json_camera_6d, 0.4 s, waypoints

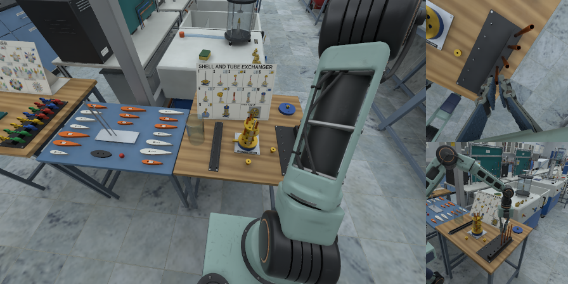R 452 -62 691, 0 59 81, 78 -50 37, 8. Base. Camera 704, 0 -59 -81
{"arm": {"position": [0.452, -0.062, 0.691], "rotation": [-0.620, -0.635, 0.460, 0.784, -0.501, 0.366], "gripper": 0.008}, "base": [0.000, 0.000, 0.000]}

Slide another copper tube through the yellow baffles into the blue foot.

{"arm": {"position": [0.438, -0.116, 0.618], "rotation": [-0.651, -0.615, 0.445, 0.759, -0.529, 0.380], "gripper": 0.000}, "base": [0.000, 0.000, 0.000]}
